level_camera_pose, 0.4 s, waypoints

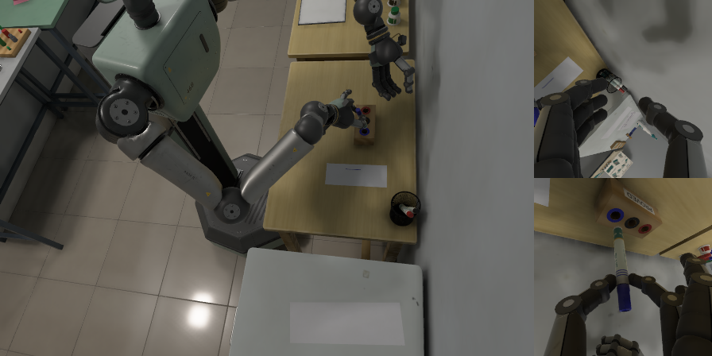R 102 990 704, 58 69 44, -51 -11 85, 11, tips 0 -16 144, 23 78 145, 0 13 146, -23 78 145. L 211 873 688, 33 69 -65, 58 -69 -44, 40, tips 0 30 145, 23 -28 147, 0 -28 147, -23 -28 146. Base. Camera 1180, -17 88 45, 98 19 0
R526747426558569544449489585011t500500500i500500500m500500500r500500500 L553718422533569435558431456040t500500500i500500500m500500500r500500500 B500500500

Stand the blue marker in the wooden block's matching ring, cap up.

R526751428555572542446493584000t500514494m500480491 Li500499500r500501500
